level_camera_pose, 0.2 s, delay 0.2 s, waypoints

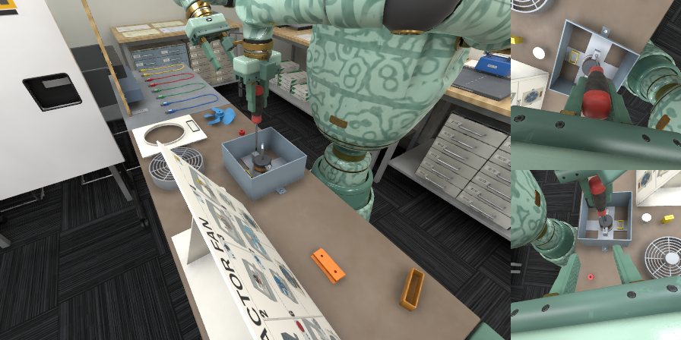R -87 213 691, 46 76 -45, -70 1 -72, 50. L 3 281 569, -1 100 0, 75 1 66, 29. Base. Camera 491, -1 67 74, 100 1 0
R478553423546576455430501428050 L501570392499600500575501566029 B500500500

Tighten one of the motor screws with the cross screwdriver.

R478553423546577456430501428049 L501570394499600500489500599020
